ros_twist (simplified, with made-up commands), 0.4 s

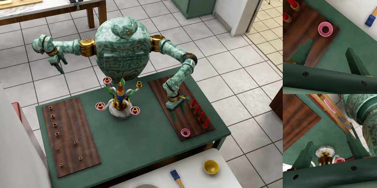R 299 -391 241, 8 33 -94, -97 25 0, 70. L 685 275 161, 35 28 -90, 62 -79 0, 74. Base. Camera 1566 -136 1509, -61 12 -78, 14 99 4

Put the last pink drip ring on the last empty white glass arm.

right_twist: {linear: {x: 0.000, y: 0.000, z: 0.000}, angular: {x: 0.00, y: 0.00, z: 0.00}}
right_gripper: {position: 0.070}
left_twist: {linear: {x: 0.086, y: 0.110, z: -0.158}, angular: {x: 0.07, y: -0.08, z: 0.12}}
left_gripper: {position: 0.074}
cmd_vel: {linear: {x: 0.000, y: 0.000}, angular: {z: 0.000}}
